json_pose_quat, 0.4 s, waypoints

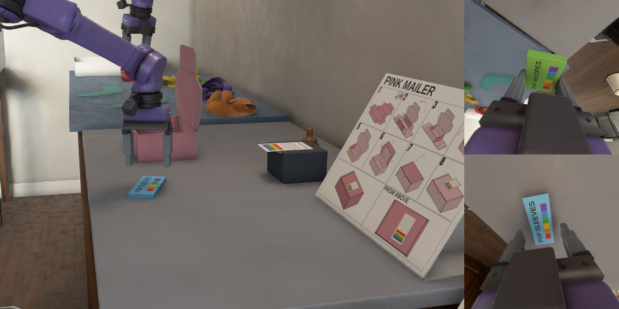R 459 -354 67, 0 0 -100, 94 -33 1, 75. L 503 296 251, -13 26 -96, -91 -42 0, 60. Base. Camera 304 -1638 401, 25 94 -24, 97 -26 1
{"right": {"position": [0.459, -0.354, 0.067], "rotation": [0.003, 0.816, 0.578, 0.001], "gripper": 0.075}, "left": {"position": [0.503, 0.296, 0.251], "rotation": [0.078, -0.833, 0.532, 0.126], "gripper": 0.060}, "base": [0.000, 0.000, 0.000]}

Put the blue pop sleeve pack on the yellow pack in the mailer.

{"right": {"position": [0.444, -0.389, 0.047], "rotation": [0.003, 0.817, 0.577, 0.001]}, "left": {"gripper": 0.057}}
